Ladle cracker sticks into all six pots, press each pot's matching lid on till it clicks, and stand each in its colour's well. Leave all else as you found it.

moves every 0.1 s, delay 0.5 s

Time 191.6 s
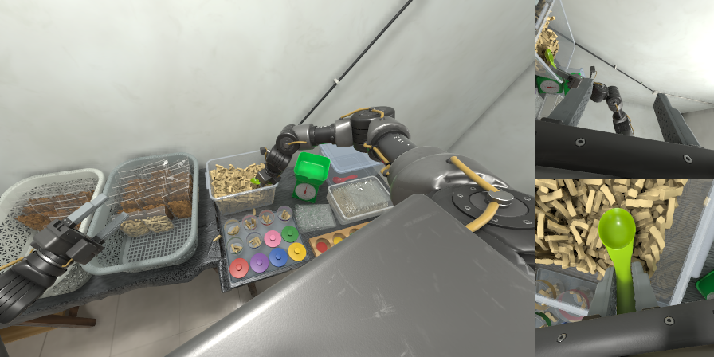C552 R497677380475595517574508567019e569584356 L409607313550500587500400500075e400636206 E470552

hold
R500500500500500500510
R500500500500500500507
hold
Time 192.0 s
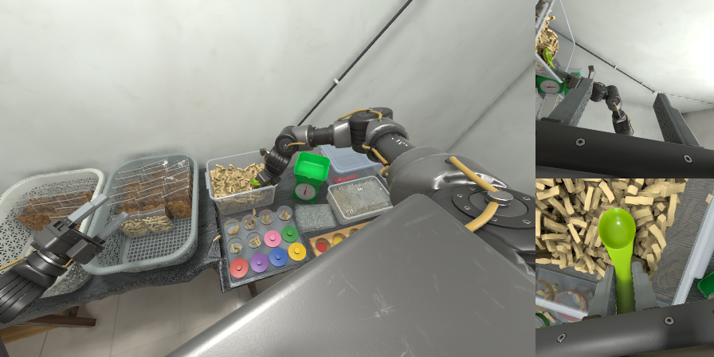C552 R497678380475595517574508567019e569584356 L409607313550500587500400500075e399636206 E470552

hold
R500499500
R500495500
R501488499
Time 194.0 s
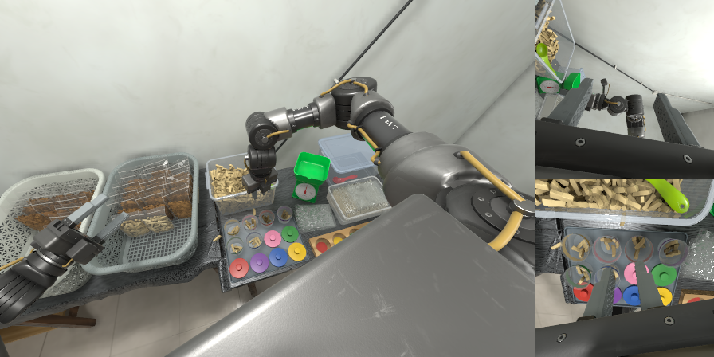C552 R492657347498600502587501549026e547565362 L409607313550500587500400500075e400636206 E470552

R499500500
hold
hold
hold
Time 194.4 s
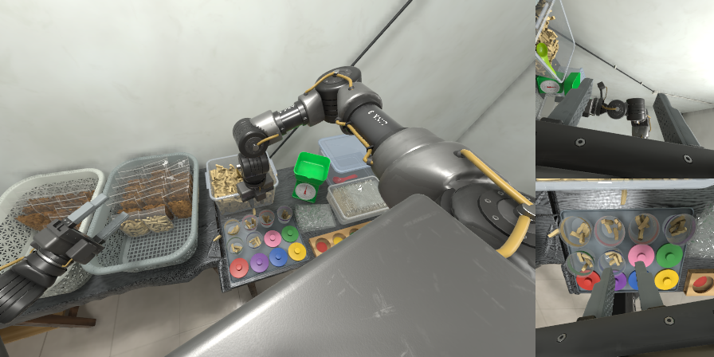C552 R491657344500600500589500547026e543563361 L409607313550500587500400500075e399636206 E470552

hold
hold
R502504498500502500508
R504508496500506500500
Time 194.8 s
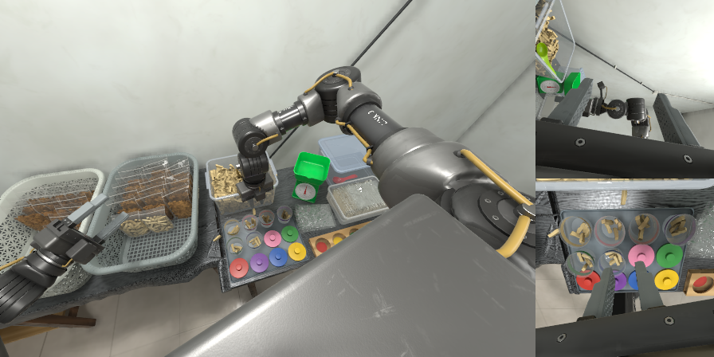C552 R491657344500600500588500547026e543563361 L409607313550500587500400500075e400636206 E470552

R508515493500511500500
R511521491500515500500
R513526489500517500500
R514528489500519500500
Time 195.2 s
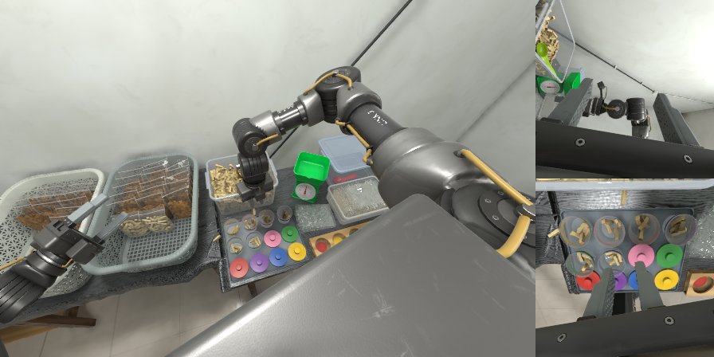C552 R491657344500600500589500547026e543563361 L409607313550500587500400500075e399636206 E470552

R514528488500519500500
R514528488500519500500
R514528488500519500500
R514528489500519500500
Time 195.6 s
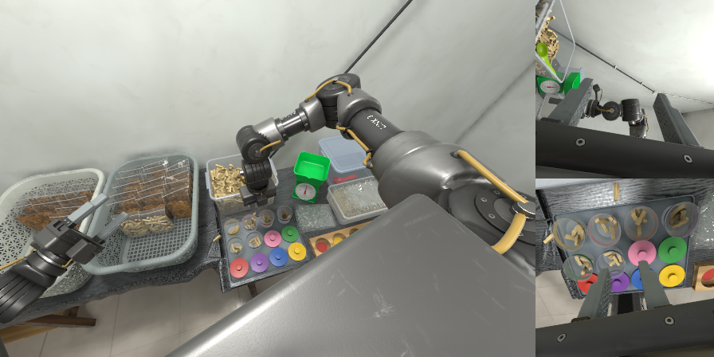C552 R495665340500600500596500528034e546570360 L409607313550500587500400500075e399636206 E470552

R514526489500519500500
R512524489500517500500
R509518491500513500500
R506512495501508501500
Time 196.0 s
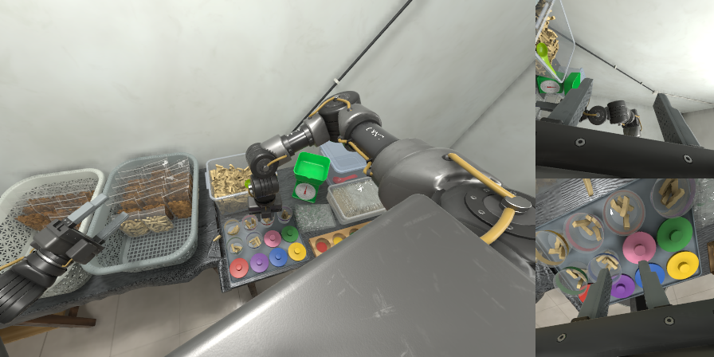C552 R500676336500600499600500505034e550580358 L409607313550500587500400500075e399636206 E470552

R503506498501504501500
R501502499500501500500
hold
hold
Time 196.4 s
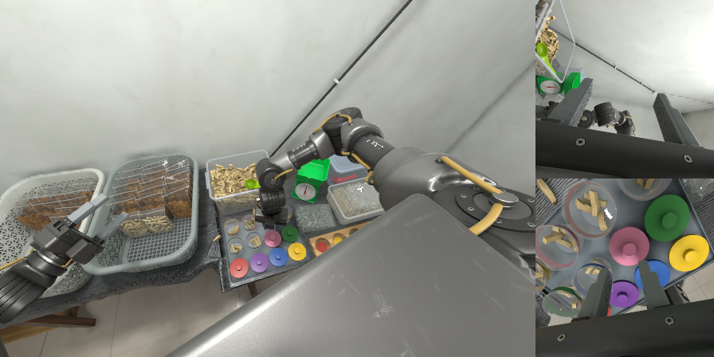C552 R505686331500600499598499479034e554588355 L409607313550500587500400500075e399636206 E470552

hold
R500507500
R500516501
R500527502e496513494
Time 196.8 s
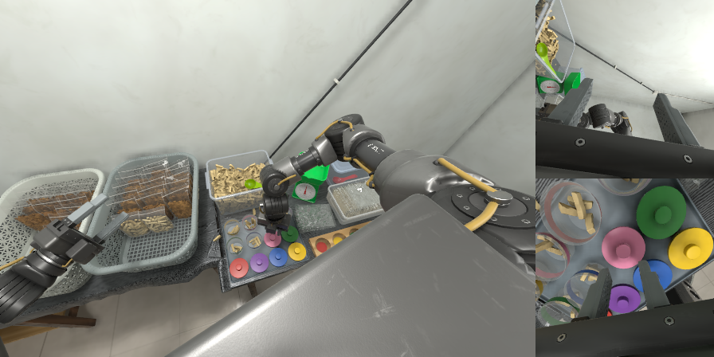C552 R506688331500600500597500474034e555590355 L409607313550500587500400500075e399636206 E470552

R499532502
R499531500
R500524500 L500500500
R500516500
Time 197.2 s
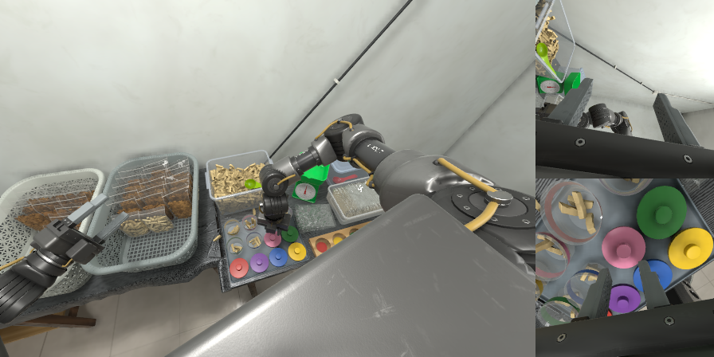C552 R506691331500600500597500475034e554591354 L409607313550500587500400500075e399636206 E470552

R500510500
R500504500
hold
hold
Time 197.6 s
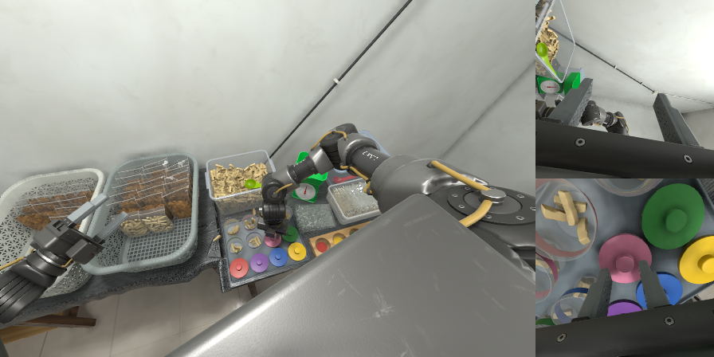C552 R506702331500600499597500475034e553597351 L409607313550500587500400500075e400636206 E470552

R500500500500500500466
hold
hold
hold
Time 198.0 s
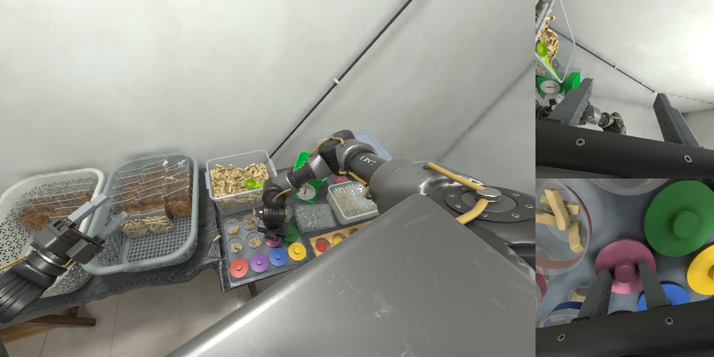C552 R506706331500600500597500475034e552599350 L409607313550500587500400500075e400636206 E470552

R500499500
R500493500
R500486500
R500473500
R499463500
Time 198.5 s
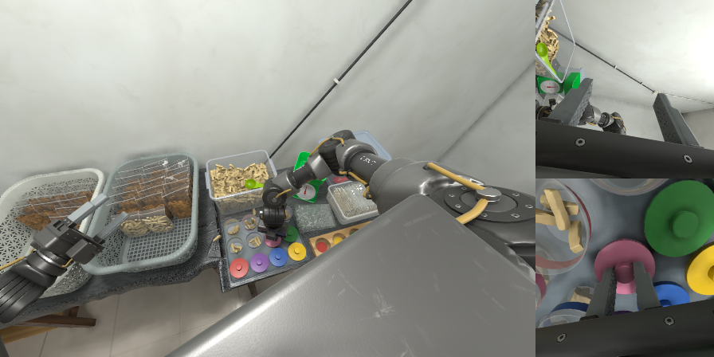C552 R506706331500600500597500475022e552599350 L409607313550500587500400500075e399636206 E470552

R492462503
R483467506e485479509
R470477512e473483506
R461487516500501500500e466489502
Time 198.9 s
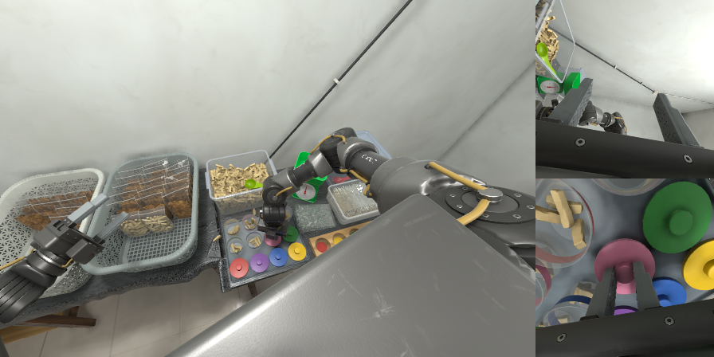C552 R506698331500600500597500475022e553596351 L409607313550500587500400500075e399636206 E470552

R456493517
R459495515
R469495512
R480497508
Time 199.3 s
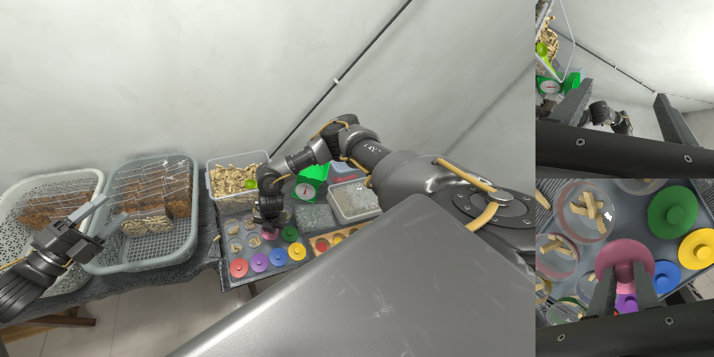C552 R500687334500600500597500475022e549588355 L409607313550500587500400500075e399636206 E470552

R491499504
hold
hold
hold
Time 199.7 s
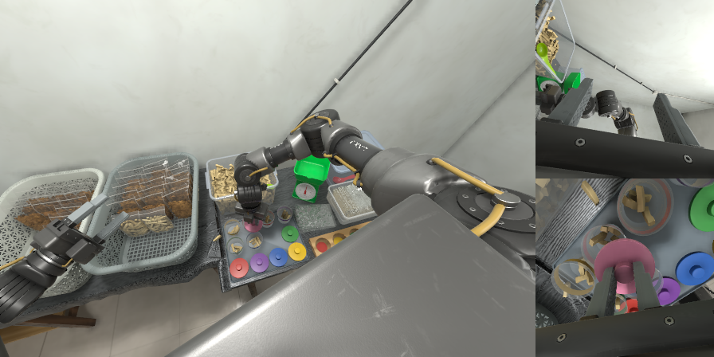C552 R484684340500600499596500474022e536586354 L409607313550500587500400500075e400636206 E470552

hold
hold
hold
hold
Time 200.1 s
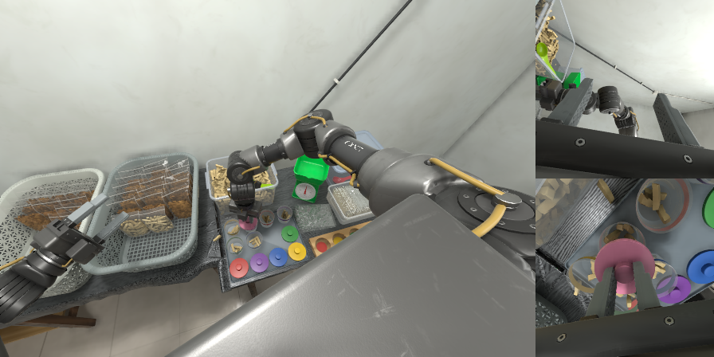C552 R481684341500600500596500474022e533586354 L409607313550500587500400500075e399636206 E470552

hold
hold
hold
R501505507
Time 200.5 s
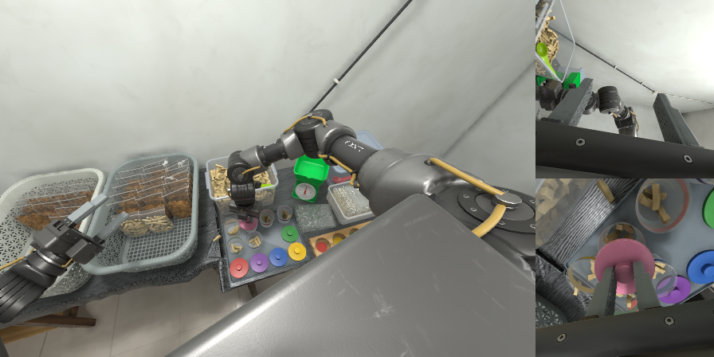C552 R481684341500600500596500474022e533586354 L409607313550500587500400500075e399636206 E470552

R502510512
R503513511
R502512506501500500500
R501511502
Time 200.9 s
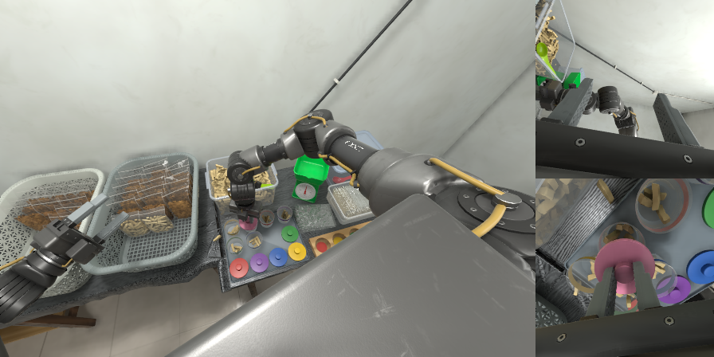C552 R481684341500600500596500474022e533586354 L409607313550500587500400500075e399636206 E470552

R499509500
R500508500
R500509500
R500510500
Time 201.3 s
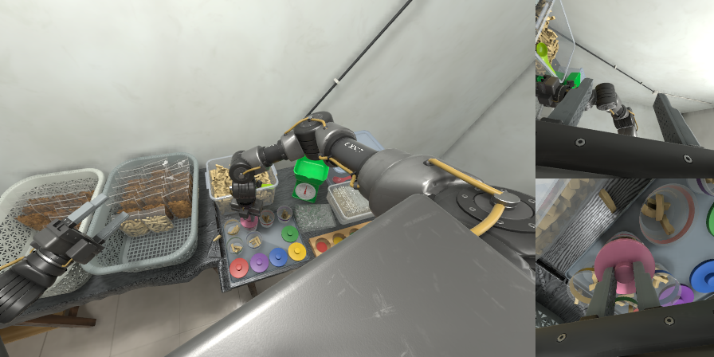C552 R482689345500600500596500474022e534588353 L409607313550500587500400500075e399636206 E470552

R500510500
R500511500
hold
R500502500
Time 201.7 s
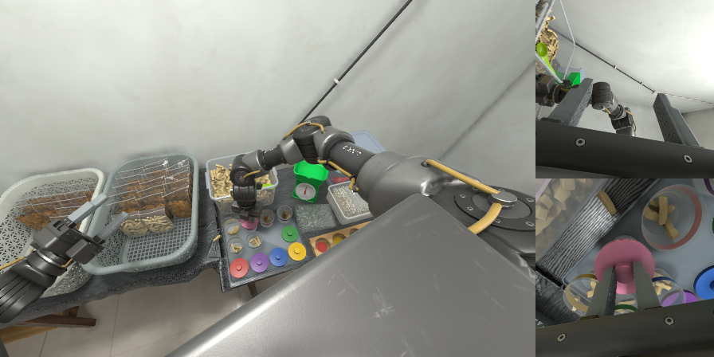C552 R482692345500600500597500474022e533590352 L409607313550500587500400500075e400636206 E470552

R501492500
R500475500
R500459500
R500455499e503472511
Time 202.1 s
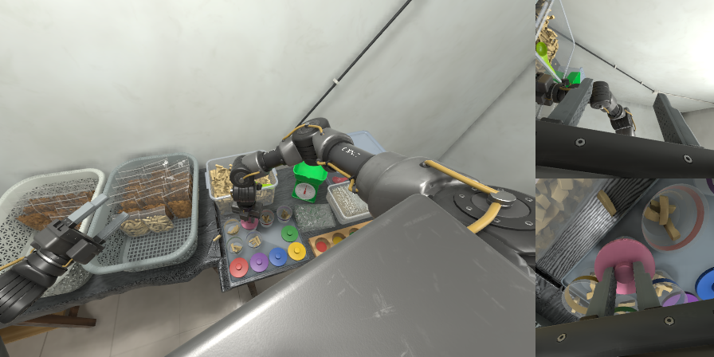C552 R482693346500600501596500474022e532590352 L409607313550500587500400500075e399636207 E470552

R501461499e501474509
R500477500
hold
hold
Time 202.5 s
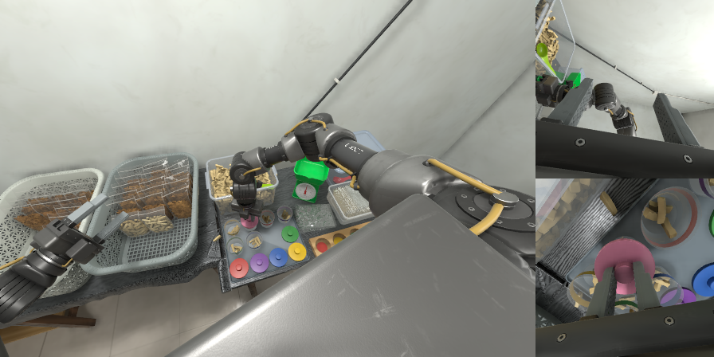C552 R482684345499600501596501474022e535585354 L409607313550500587500400500075e400636205 E470552

hold
hold
hold
hold
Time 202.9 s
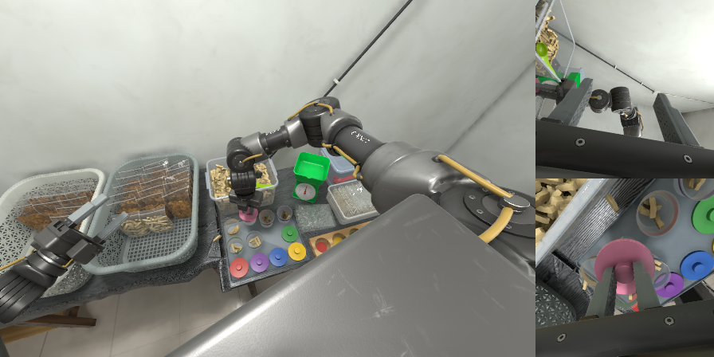C552 R482674345500600500596500474022e536578357 L409607313550500587500400500075e400636206 E470552

hold
hold
hold
hold
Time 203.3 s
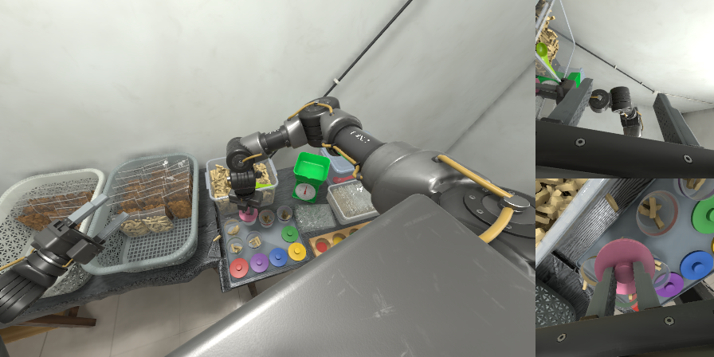C552 R482674345500600500596500474022e535579357 L409607313550500587500400500075e400636206 E470552

hold
hold
hold
R508500498
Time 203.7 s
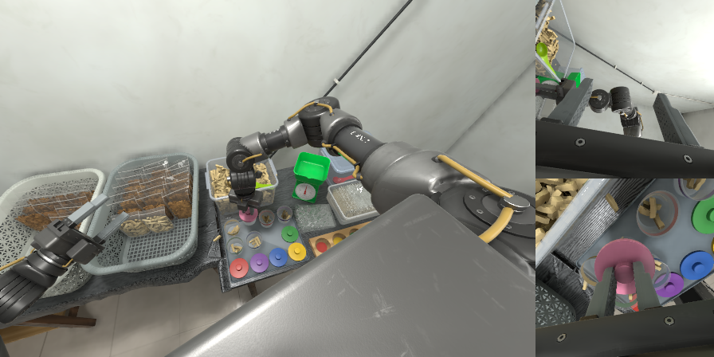C552 R482674345500600500596500474022e535579357 L409607313550500587500400500075e400636206 E470552

R518500495
R533501490
R546502486
R553502483
